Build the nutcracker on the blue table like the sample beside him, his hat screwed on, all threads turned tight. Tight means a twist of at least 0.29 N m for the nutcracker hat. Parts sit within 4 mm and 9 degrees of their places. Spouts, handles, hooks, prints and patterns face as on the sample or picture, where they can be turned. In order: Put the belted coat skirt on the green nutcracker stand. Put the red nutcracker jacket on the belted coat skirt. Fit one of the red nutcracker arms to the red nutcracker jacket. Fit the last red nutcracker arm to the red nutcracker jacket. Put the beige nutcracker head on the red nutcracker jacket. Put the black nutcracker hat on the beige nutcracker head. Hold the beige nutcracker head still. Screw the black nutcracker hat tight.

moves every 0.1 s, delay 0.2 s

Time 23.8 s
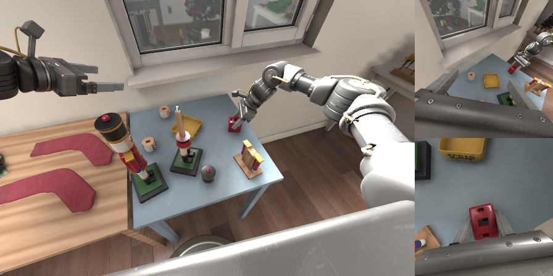C551 R535646387456590502504500600045e600572337 L432566358549548573580508441110e359566275

R500499500500500500490
hold
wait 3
R500491500500501500500
R499480500500504500500
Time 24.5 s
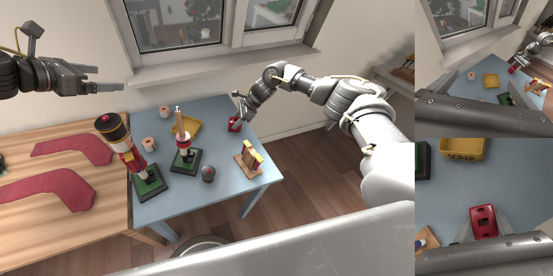C551 R535646387456590502505500600045e600572337 L432566358549548573580508441110e359566274

R496468502500510500500
R492461502500515500500
R487457503500517501500
R484457503500518500500e499478502
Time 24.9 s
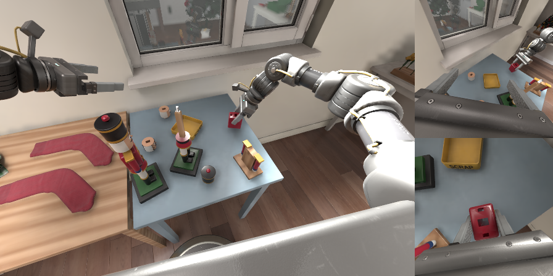C551 R533634388457590508518500598045e602567336 L432566358549548573580508441110e359566274

R481458503500519500500e494471505
R480458502500519500500e490471506
R479460500499519500500e486471506
R478460499500519500500e483463505
